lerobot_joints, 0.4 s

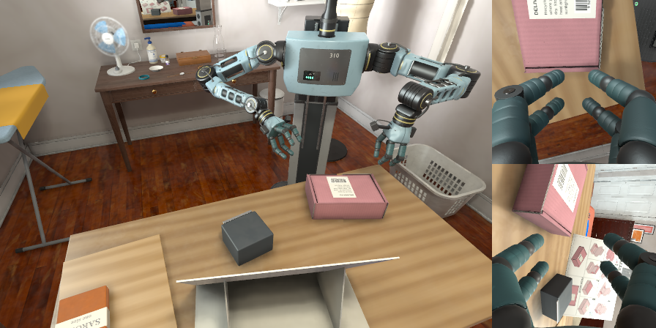R joints 20 69 -46 136 37 -24 25, 448 -92 950, 61 68 -40, 27 30 91, 64, tips 18 -40 131, 19 40 131, -19 40 131, -19 -40 131. L joints 82 57 -78 105 90 -89 56, 477 216 959, 3 -13 -99, -99 -15 -1, 25, tips 19 23 130, 19 -18 130, -19 -20 130, -19 18 130. Torso joints 678. Base. Camera 1327 -73 1520, -79 -17 -60, -19 98 -2
{"right_j1.pos": 20.0, "right_j2.pos": 69.4, "right_j3.pos": -45.5, "right_j4.pos": 135.8, "right_j5.pos": 36.8, "right_j6.pos": -23.8, "right_j7.pos": 24.5, "right_grip.pos": 57, "right_thumb_x.pos": 18.3, "right_thumb_y.pos": -40.4, "right_thumb_z.pos": 131.2, "right_index_x.pos": 18.6, "right_index_y.pos": 40.0, "right_index_z.pos": 131.3, "right_middle_x.pos": -18.6, "right_middle_y.pos": 40.0, "right_middle_z.pos": 131.1, "right_ring_x.pos": -18.6, "right_ring_y.pos": -39.6, "right_ring_z.pos": 131.1, "left_j1.pos": 81.6, "left_j2.pos": 56.7, "left_j3.pos": -77.8, "left_j4.pos": 105.0, "left_j5.pos": 90.5, "left_j6.pos": -89.2, "left_j7.pos": 56.4, "left_grip.pos": 22, "left_thumb_x.pos": 18.7, "left_thumb_y.pos": 23.0, "left_thumb_z.pos": 130.3, "left_index_x.pos": 18.6, "left_index_y.pos": -18.0, "left_index_z.pos": 129.7, "left_middle_x.pos": -18.6, "left_middle_y.pos": -19.5, "left_middle_z.pos": 129.6, "left_ring_x.pos": -18.6, "left_ring_y.pos": 18.1, "left_ring_z.pos": 129.6, "t1.pos": 678.0, "forward.pos": 0.0, "left.pos": 0.0, "turn_left.pos": 0.0}

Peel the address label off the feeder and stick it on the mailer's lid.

{"right_j1.pos": 20.0, "right_j2.pos": 69.2, "right_j3.pos": -45.6, "right_j4.pos": 135.7, "right_j5.pos": 36.7, "right_j6.pos": -23.9, "right_j7.pos": 24.5, "right_grip.pos": 58, "right_thumb_x.pos": 18.3, "right_thumb_y.pos": -40.4, "right_thumb_z.pos": 131.2, "right_index_x.pos": 18.6, "right_index_y.pos": 39.9, "right_index_z.pos": 131.1, "right_middle_x.pos": -18.6, "right_middle_y.pos": 40.0, "right_middle_z.pos": 131.0, "right_ring_x.pos": -18.6, "right_ring_y.pos": -39.6, "right_ring_z.pos": 131.0, "left_j1.pos": 82.8, "left_j2.pos": 72.5, "left_j3.pos": -76.0, "left_j4.pos": 109.4, "left_j5.pos": 98.0, "left_j6.pos": -88.7, "left_j7.pos": 42.8, "left_grip.pos": 43, "left_thumb_x.pos": 18.7, "left_thumb_y.pos": 31.9, "left_thumb_z.pos": 131.2, "left_index_x.pos": 18.6, "left_index_y.pos": -32.5, "left_index_z.pos": 130.9, "left_middle_x.pos": -18.6, "left_middle_y.pos": -32.2, "left_middle_z.pos": 130.8, "left_ring_x.pos": -18.6, "left_ring_y.pos": 32.6, "left_ring_z.pos": 130.8, "t1.pos": 678.5, "forward.pos": 0.0, "left.pos": 0.1, "turn_left.pos": 0.0}
